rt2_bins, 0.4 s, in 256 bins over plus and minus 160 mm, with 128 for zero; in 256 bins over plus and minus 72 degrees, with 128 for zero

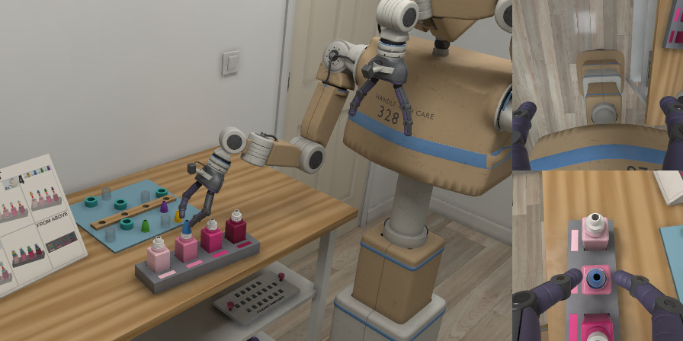R 512 -366 162, 54 -10 -84, -17 -99 1, 31, tips 0 -24 146, 0 24 147. L 284 19 509, 0 0 -100, 0 -100 0, 126, tips 0 75 146, 0 -74 147. Base. Camera 1399 675 973, -66 -61 -44, -70 71 7

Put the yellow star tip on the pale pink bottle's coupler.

0 107 96 129 128 128 117 189 128 128 128 128 127 128 128 128 128 128 128 128 0 128 128 128 128 128 128 128 128 128
